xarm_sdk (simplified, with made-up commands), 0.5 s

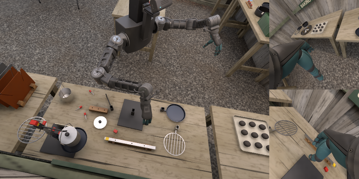R 634 -432 186, -1 0 -100, 84 -54 -1, 40, tips 15 20 124, 21 75 125, 4 75 125, -12 76 122. L 556 324 328, 0 0 -100, -100 0 0, 96, tips 15 12 123, 21 -106 124, 4 -106 125, -13 -107 122. Base. Camera 800 -751 1063, -38 39 -84, 64 77 7
right.set_servo_cartesian([633.5, -432.1, 185.9, -179.6, 0.0, 57.6])
right.set_gripper_position(354)
right.move_thumb(15.3, 19.7, 123.7)
right.move_index(21.0, 74.5, 125.2)
right.move_middle(4.1, 74.9, 125.2)
right.move_ring(-12.4, 75.9, 121.8)
left.set_servo_cartesian([556.2, 324.5, 328.0, 180.0, 0.0, -90.0])
left.set_gripper_position(850)
left.move_thumb(15.1, 12.0, 123.1)
left.move_index(21.1, -105.7, 124.2)
left.move_middle(4.0, -106.2, 125.3)
left.move_ring(-12.5, -106.9, 121.5)
base.move(0.0, 0.0, 0.0)

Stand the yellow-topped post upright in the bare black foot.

right.set_servo_cartesian([662.2, -547.9, 153.2, -179.7, 0.4, 45.5])
right.set_gripper_position(367)
right.move_thumb(15.4, 18.2, 123.9)
right.move_index(20.9, 75.1, 125.2)
right.move_middle(4.1, 75.1, 124.9)
right.move_ring(-12.4, 75.4, 121.7)
left.set_servo_cartesian([556.2, 324.5, 327.9, 180.0, 0.0, -90.0])
base.move(-0.1, -0.1, 0.0)
